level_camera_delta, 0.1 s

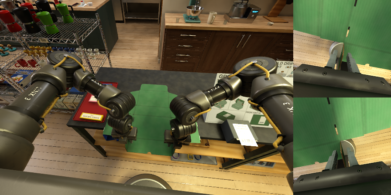R 135 614 201, 0 100 0, 100 0 -9, 30. L -100 614 222, 1 100 0, 100 -1 -9, 30. Base. Camera 654, 0 76 64, 100 0 0

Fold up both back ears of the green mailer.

R503496538500500500502 L502496538500500500502 B500500500
